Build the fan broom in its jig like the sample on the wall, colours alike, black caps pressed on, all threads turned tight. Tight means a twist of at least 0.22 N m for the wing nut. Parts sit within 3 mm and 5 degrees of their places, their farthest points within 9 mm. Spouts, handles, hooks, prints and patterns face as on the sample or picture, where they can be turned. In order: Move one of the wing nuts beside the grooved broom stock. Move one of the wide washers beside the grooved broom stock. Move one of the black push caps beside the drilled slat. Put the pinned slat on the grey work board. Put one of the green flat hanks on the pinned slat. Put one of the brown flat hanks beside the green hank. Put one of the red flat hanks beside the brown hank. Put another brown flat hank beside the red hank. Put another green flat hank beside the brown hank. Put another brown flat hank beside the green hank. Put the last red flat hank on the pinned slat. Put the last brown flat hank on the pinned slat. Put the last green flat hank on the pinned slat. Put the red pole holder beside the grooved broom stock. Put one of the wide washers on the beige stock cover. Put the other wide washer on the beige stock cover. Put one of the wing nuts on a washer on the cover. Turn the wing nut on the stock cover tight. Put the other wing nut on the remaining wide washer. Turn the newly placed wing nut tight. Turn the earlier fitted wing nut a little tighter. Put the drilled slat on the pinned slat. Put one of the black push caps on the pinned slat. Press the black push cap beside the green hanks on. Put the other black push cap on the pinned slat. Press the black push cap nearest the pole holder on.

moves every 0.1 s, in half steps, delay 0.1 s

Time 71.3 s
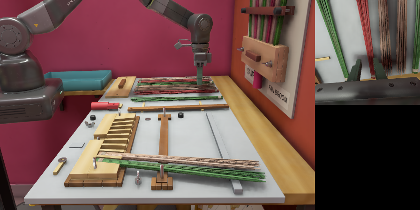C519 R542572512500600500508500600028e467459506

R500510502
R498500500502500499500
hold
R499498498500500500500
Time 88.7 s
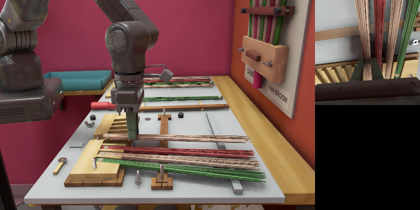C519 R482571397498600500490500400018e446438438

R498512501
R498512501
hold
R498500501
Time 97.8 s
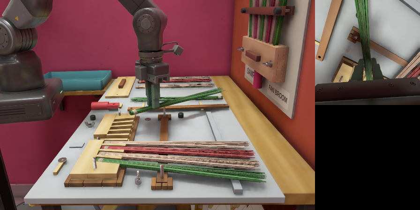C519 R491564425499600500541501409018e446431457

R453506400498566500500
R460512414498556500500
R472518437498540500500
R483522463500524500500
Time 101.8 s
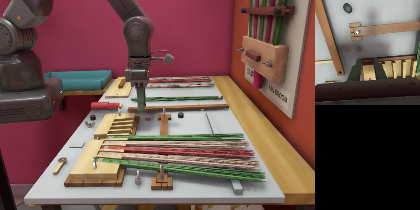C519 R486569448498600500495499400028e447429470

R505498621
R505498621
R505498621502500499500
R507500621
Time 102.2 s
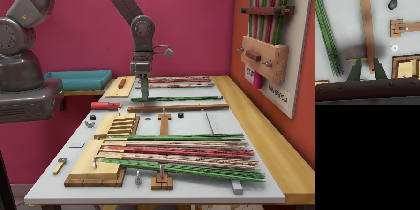C519 R487569474498600500495500400028e446428486

R507500621500500498500
R507500621
R507498619
R507498619
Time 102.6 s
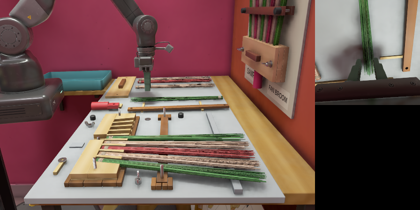C519 R489569500499600499495499400028e444430501

R507498619502500499500
R506502617
R506504609
R506508592
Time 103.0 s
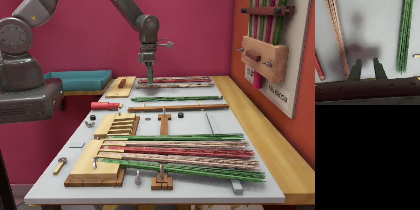C519 R491569525500600500495500400028e441433515

R504514573
R502520548
R499520527
R500512510
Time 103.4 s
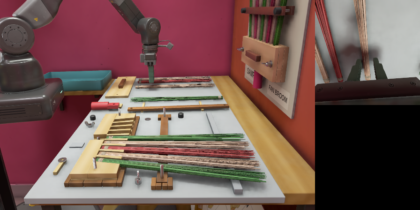C519 R492573537500600500495500400028e442438522

hold
hold
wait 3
R499498496
R500498494
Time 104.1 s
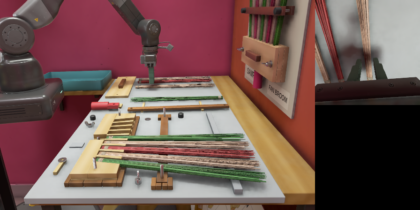C519 R492574537500600500495500400028e443438523

hold
hold
hold
R498508500
R498516501
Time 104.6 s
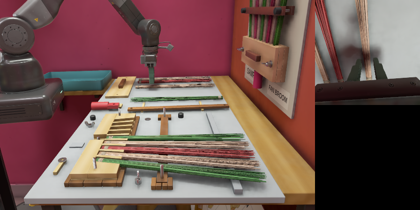C519 R492574537500600500495500400028e443439523

R498518501
R498516500
hold
hold
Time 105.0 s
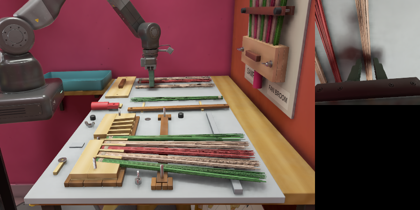C519 R492578537500600500495500400028e445441524

hold
hold
R499500498500500498472
hold
R498498500
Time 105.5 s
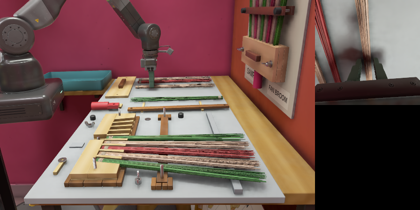C519 R492578537500600500495500400028e444441524

hold
hold
hold
R499496498
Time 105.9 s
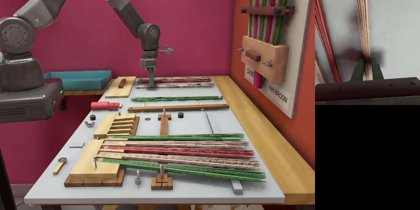C519 R492578537500600500495500400018e444441524

R499482498
R499462496
R498440483
R497428464
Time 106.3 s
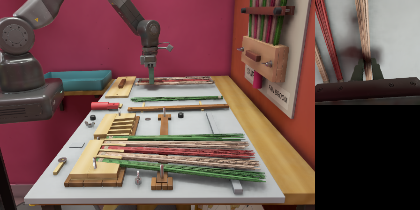C519 R492571536500600500495500400018e441436521

R495436431500498500500
R492454399
R490476382
R491490380
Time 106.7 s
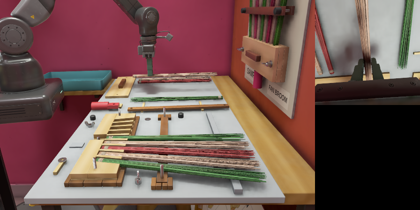C519 R490561517500600501496501400018e437427508

R491496380498498500500
R489498378
R489498378
R489500380
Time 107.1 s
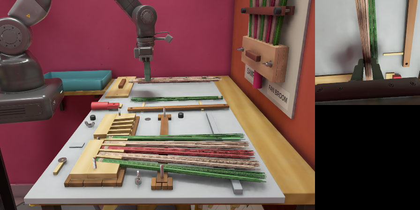C519 R488561491500600500497500400018e438424494

R491500380
R491498380498498500500
R491498380
R491498380
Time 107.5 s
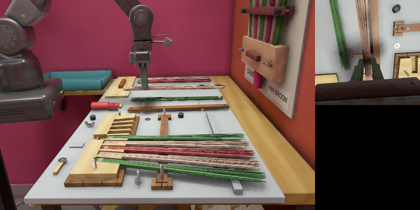C519 R486561466500600500498500400018e439423480

R491498380500498500500
R491498380
R491500380
R490500382
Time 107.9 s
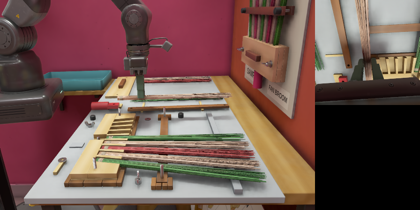C519 R484561440500600501499501400018e440425465

R489504386498498500500
R492510393
R493522412
R494530435
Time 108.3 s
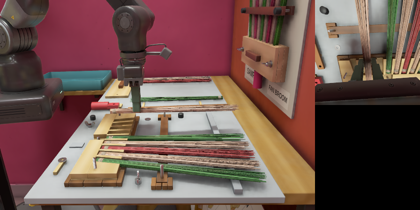C519 R483564417500600501499501400018e442429452

R495530462
R498526483
R497516497
hold
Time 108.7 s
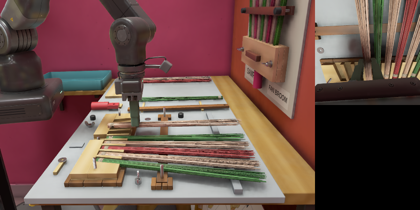C519 R482570412500600500499500400018e445433447

hold
R500498502
hold
hold
R499496504
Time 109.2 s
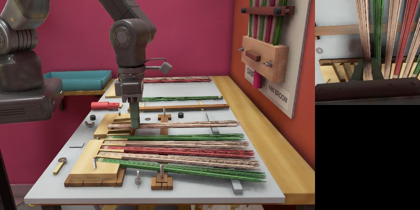C519 R482570412500600500499500400018e445434447

R499496506
hold
hold
hold
R498506501500500502500
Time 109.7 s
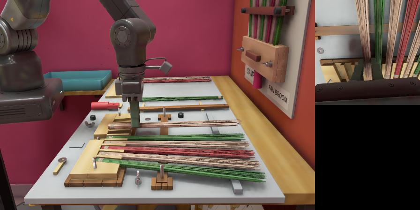C519 R482569412500600500499500400018e445433447

R498512501499500504500
R500512502
R500510502
R498510501500500500500
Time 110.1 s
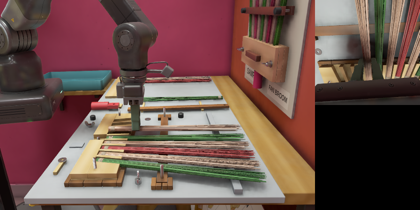C519 R482572412498600500499500400018e447435447

R498510501
R498506501
hold
hold
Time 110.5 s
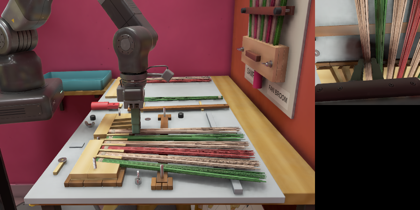C519 R482574412498600500499500400018e448437446

R498498501500500500510
hold
hold
hold
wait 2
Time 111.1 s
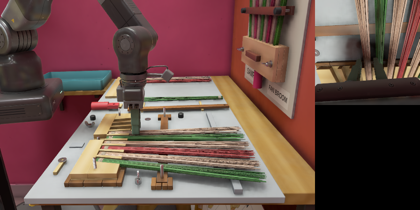C519 R482574412498600500499500400028e448437446

R498496501
R498490501
R499484506
R499478531
R501478560
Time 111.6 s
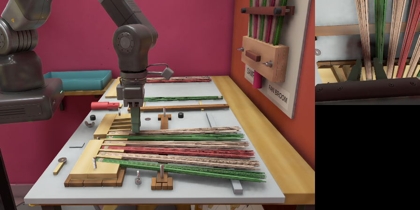C519 R482572413498600500499500400028e447434448

R504482592
R507490613
R506496623500502500500
R506498623
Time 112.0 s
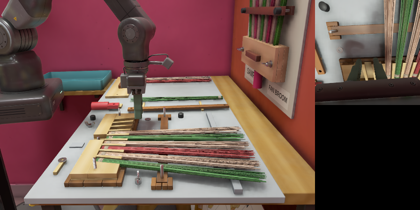C519 R484569433498600500499500400028e447430462

R504498623
R504498623
R506498623500502498500
R506498623
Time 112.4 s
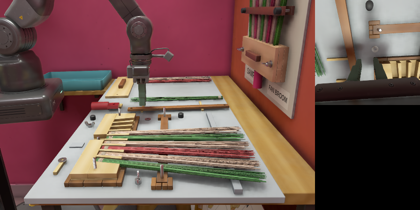C519 R486569460498600499498499400028e446429479

R507498621
R507500621502500499500
R507500621502502499500
R507500621
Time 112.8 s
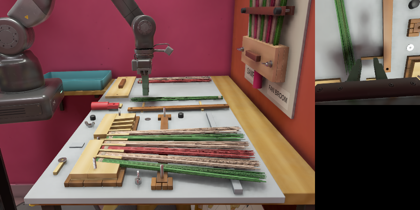C519 R488569486499600499497499400028e444429495

R507500621
R507498621
R507498621500502498500
R507498621
